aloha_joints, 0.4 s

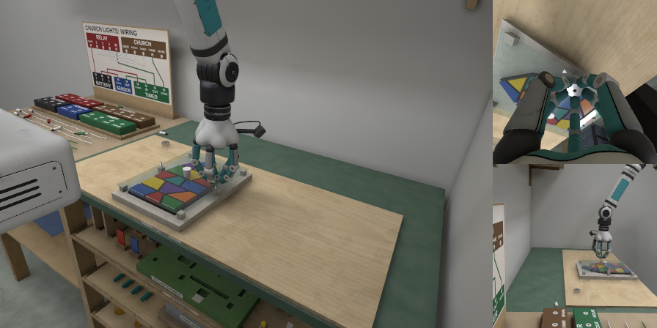R joints 1 38 115 0 28 -166, 527 -6 81, -1 0 -100, -96 26 1, 22, tips 0 -19 146, 17 -6 146, 12 16 146, -11 15 146, -18 -6 146. Torso joints 812. Base. Camera 20 -423 438, 75 49 -44, 57 -82 5
[0.016, 0.656, 2.007, 0.004, 0.482, -2.894, 0.14, 0.000, -0.019, 0.146, 0.017, -0.006, 0.146, 0.012, 0.016, 0.146, -0.011, 0.015, 0.146, -0.018, -0.006, 0.146, 0.812, 0.000, 0.000, 0.000]

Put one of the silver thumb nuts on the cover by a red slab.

[0.016, 0.673, 2.001, 0.004, 0.471, -2.894, 0.05, 0.000, -0.011, 0.142, 0.008, -0.003, 0.141, 0.004, 0.006, 0.140, -0.005, 0.006, 0.140, -0.009, -0.001, 0.141, 0.812, 0.000, 0.000, 0.000]
